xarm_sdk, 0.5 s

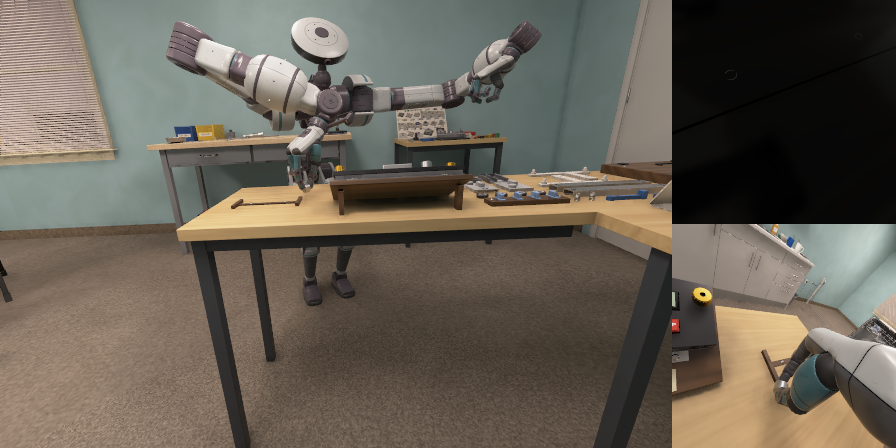R 681 -219 806, 3 -4 -100, 39 -92 5, 0, tips 21 44 153, 24 74 154, 9 55 79. L 521 570 1018, -1 0 -100, 33 94 0, 4, tips 25 -41 134, 26 -75 135, 9 -54 93. Base. Camera 1579 -406 969, -91 28 -31, 31 95 -5
right.set_servo_cartesian([681.3, -218.7, 806.0, 177.4, -0.6, 23.0])
right.set_gripper_position(3)
right.move_thumb(21.4, 43.9, 152.7)
right.move_index(24.2, 74.5, 154.3)
right.move_middle(8.7, 55.0, 79.1)
left.set_servo_cartesian([521.0, 569.9, 1018.3, 180.0, -0.5, 160.9])
left.set_gripper_position(26)
left.move_thumb(24.7, -40.7, 133.7)
left.move_index(26.5, -75.5, 135.4)
left.move_middle(8.7, -53.9, 92.6)
base.move(0.0, 0.0, 0.0)

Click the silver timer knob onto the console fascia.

right.set_servo_cartesian([640.2, -206.2, 798.3, 177.4, -0.4, 22.9])
right.set_gripper_position(0)
right.move_thumb(23.6, 59.0, 147.7)
right.move_index(26.5, 59.5, 149.3)
right.move_middle(8.6, 55.1, 79.0)
left.set_servo_cartesian([521.2, 569.9, 1018.3, 180.0, -0.5, 160.9])
left.move_thumb(24.6, -40.5, 133.7)
left.move_index(26.1, -75.5, 135.4)
left.move_middle(8.6, -54.5, 92.4)
